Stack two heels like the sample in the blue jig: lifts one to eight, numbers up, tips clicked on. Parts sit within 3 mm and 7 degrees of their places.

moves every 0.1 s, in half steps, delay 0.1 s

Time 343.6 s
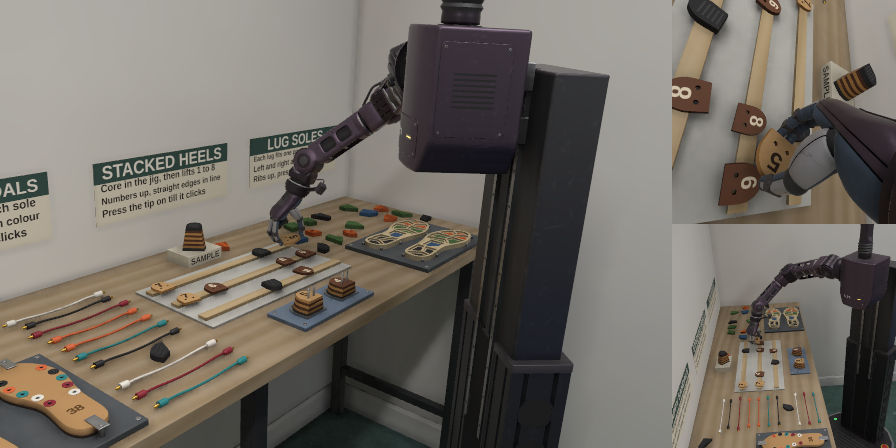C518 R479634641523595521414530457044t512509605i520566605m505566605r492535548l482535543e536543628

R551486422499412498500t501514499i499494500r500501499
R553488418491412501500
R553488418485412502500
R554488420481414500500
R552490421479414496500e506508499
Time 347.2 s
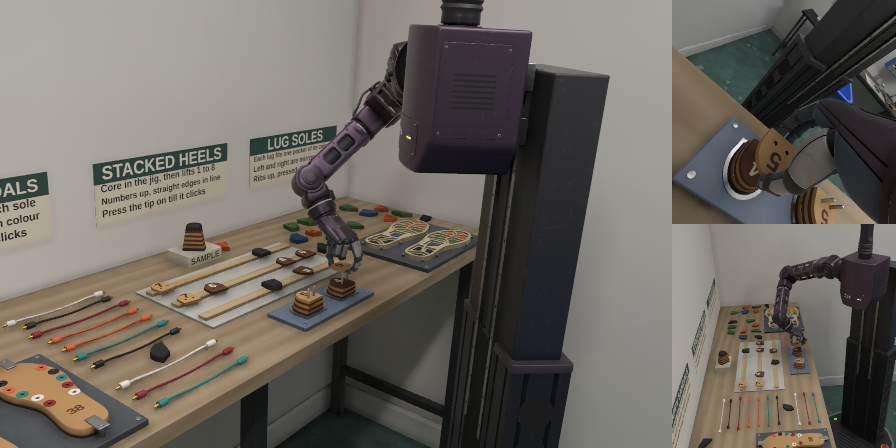C518 R511630588500600500582500442044t514509605i520566605m505566605r492536547l482535543e532546627

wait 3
R500500500
hold
hold
R499498498
Rt499513498
R499500498
R499502498500498500500
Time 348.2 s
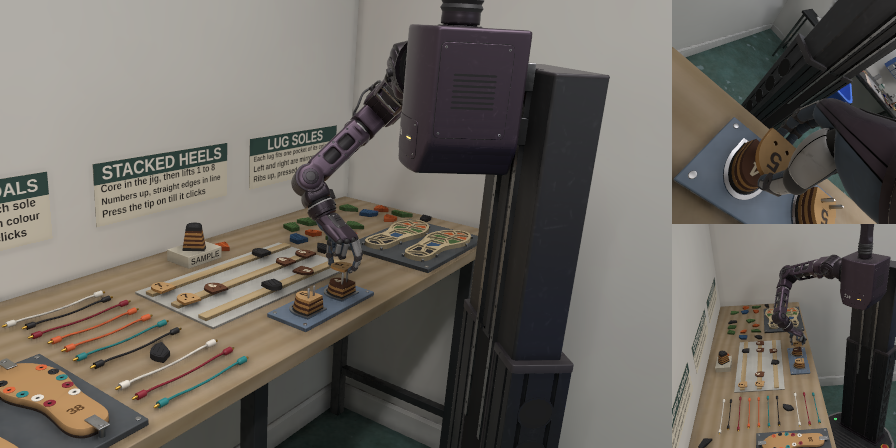C518 R511630588500600500582500442044t513509605i520566605m505566605r492536547l482535543e532545627

R499504498500496500500
R499508498500496500500
R501510497e494502499
R501510497
R499510498
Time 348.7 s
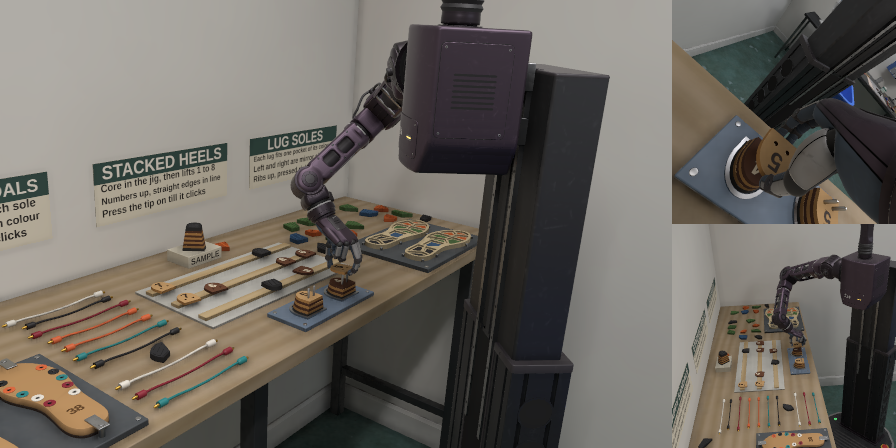C518 R511632588500600499583499444044t512509604i520566605m505566605r492536547l482535543e532547626

R499510498
R501510497
R501510497t502513499
R499510498
R499510498
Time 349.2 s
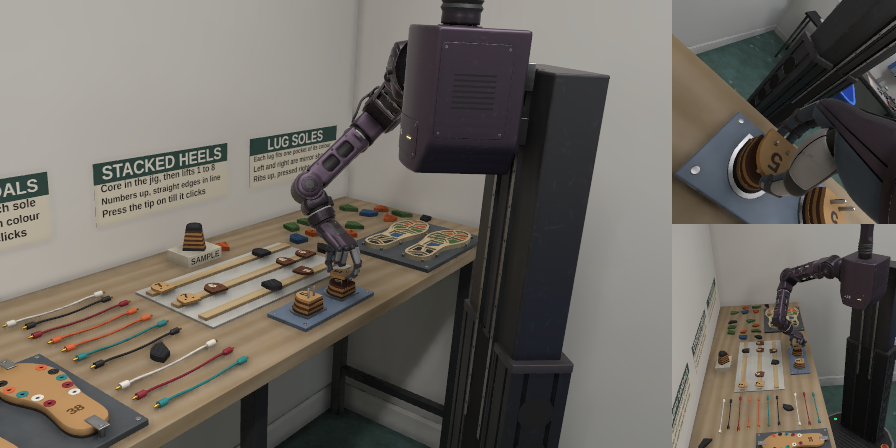C518 R511635588500600500583500444044t512509604i520566605m505566605r492536547l482535543e532549625

R501510497
R501510497
R499510498
R499508498
R499508498
